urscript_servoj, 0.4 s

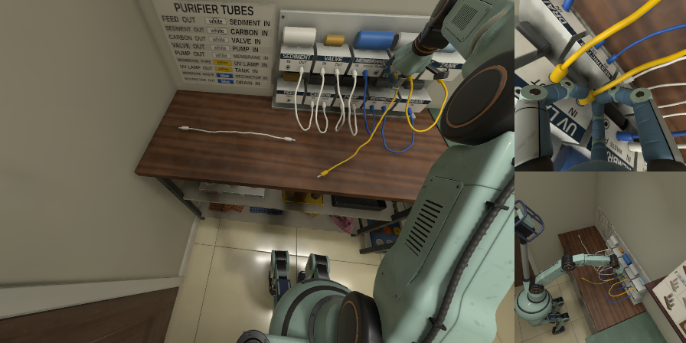R joints 16 32 57 3 57 -124, 665 -192 189, 40 -12 -91, -24 94 -23, 8, tips 0 -26 132, 5 -1 132, -5 -1 132. Torso joints 173. Base. Head 6 60. Camera 43 216 566, 49 5 -87, 10 -100 0
servoj([0.2874, 0.5498, 0.9870, 0.0584, 0.9939, -2.1576])
rq_move(241)
set_thumb([0.000, -0.026, 0.132])
set_index([0.005, -0.001, 0.132])
set_middle([-0.005, -0.001, 0.132])
set_torso([0.173])
set_base([0.000, 0.000, 0.0000])
set_head([0.0981, 1.0518])

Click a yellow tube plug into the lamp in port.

servoj([0.2855, 0.5808, 0.9388, 0.0851, 0.9884, -2.2083])
rq_move(220)
set_thumb([0.000, -0.013, 0.125])
set_index([-0.018, -0.010, 0.110])
set_middle([0.017, -0.009, 0.110])
set_base([0.000, 0.000, 0.0001])
set_head([0.0975, 1.0502])
